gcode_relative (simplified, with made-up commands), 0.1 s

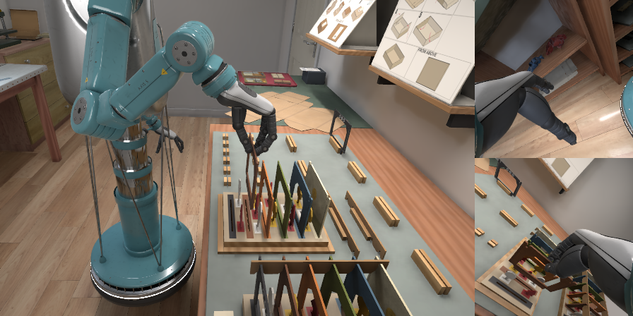R 303 -566 1043, 7 -4 -100, 98 -16 7, 0, tips 15 39 124, 21 54 126, 4 55 125. L 144 310 581, -1 0 -100, -100 0 1, 96, tips 15 12 123, 21 -106 124, 4 -106 125. Base. Camera 137 -1080 1317, 22 84 -49, 97 -22 5

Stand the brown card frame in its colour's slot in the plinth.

T1 G91 G1 X0.1 Y0.2 Z-10.3 A0.0 B0.0 C0.0 S0.0
